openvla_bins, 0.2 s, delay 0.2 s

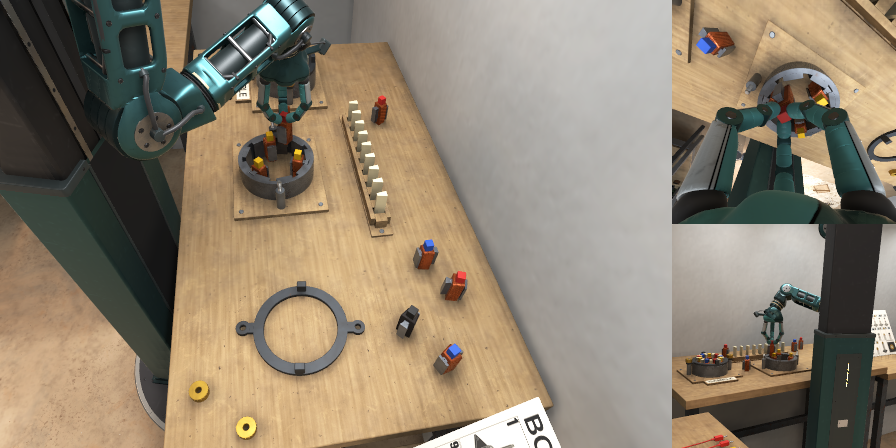R -104 -219 847, -9 61 79, 15 79 -60, 10, tips 0 -14 151, 11 6 150, -12 7 152. Base. Camera 665, 5 -62 -78

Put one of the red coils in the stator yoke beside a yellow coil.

127 132 133 128 128 128 0 128 128 128 129 128 129 128 127 128 128 128 128
